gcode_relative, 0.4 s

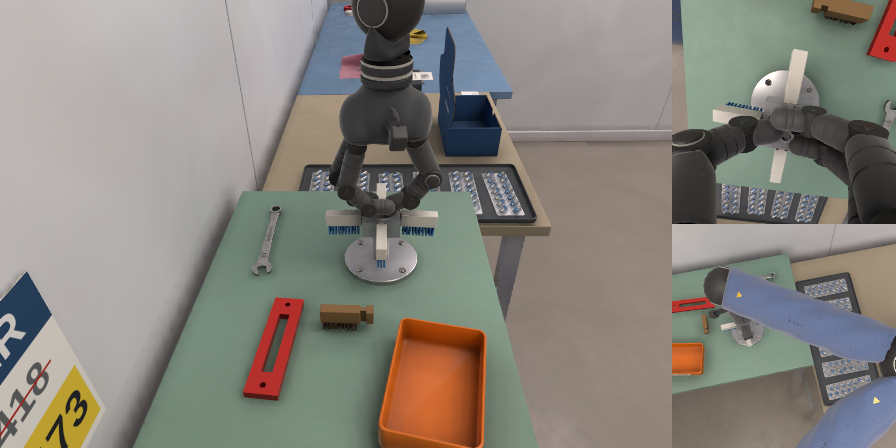R 563 -542 979, 1 1 -100, 97 -26 1, 0, tips 0 -12 160, 15 -3 156, -15 15 162. Base. Camera 767 -34 1360, -21 -78 -59, -96 29 -5

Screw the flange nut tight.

G91 G1 X1.3 Y-0.2 Z-0.1 A-0.1 B0.3 C-9.2 S0.0
M100 (thumb) 0.0 1.5 -2.1
M100 (middle) 0.0 1.7 2.1
